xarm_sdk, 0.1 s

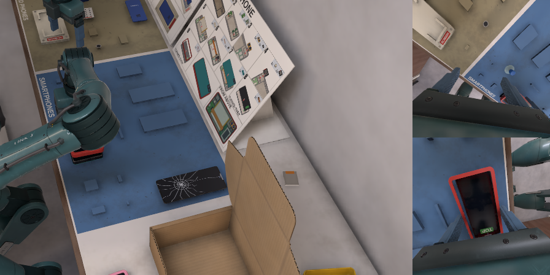R 338 9 38, -6 -4 -100, -100 -2 6, 80. L 366 266 128, 0 -1 -100, 49 -87 0, 92. Base. Camera 210 -1015 1151, 28 60 -75, 94 -35 8
right.set_servo_cartesian([337.9, 9.1, 38.0, 176.4, -2.5, -88.8])
right.set_gripper_position(616)
left.set_servo_cartesian([366.0, 266.5, 128.3, 179.8, 0.3, 29.5])
left.set_gripper_position(714)
base.move(0.0, 0.0, 0.0)

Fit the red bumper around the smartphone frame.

right.set_servo_cartesian([338.4, 9.3, 32.9, 173.9, -3.4, -88.6])
right.set_gripper_position(554)
left.set_servo_cartesian([366.0, 266.5, 128.2, 179.8, 0.3, 29.5])
